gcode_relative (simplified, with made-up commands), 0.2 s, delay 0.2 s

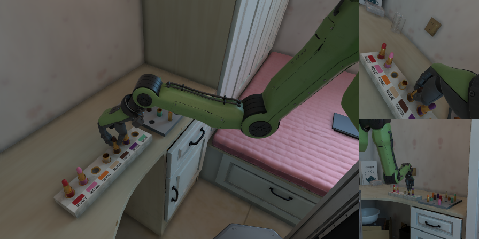R 589 -172 76, 0 0 -100, 100 -5 0, 6, tips 16 36 125, 24 57 126, 6 57 125, -10 43 57. Camera 370 276 601, 5 -74 -67, -99 -12 6

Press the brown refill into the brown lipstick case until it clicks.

G91 G1 X-0.6 Y-0.4 Z-6.3 A0.0 B0.0 C0.0 S0.0
M100 (thumb) -0.1 4.1 -3.0
M100 (index) -0.8 -2.6 -1.4
M100 (middle) -0.2 -1.1 -1.3
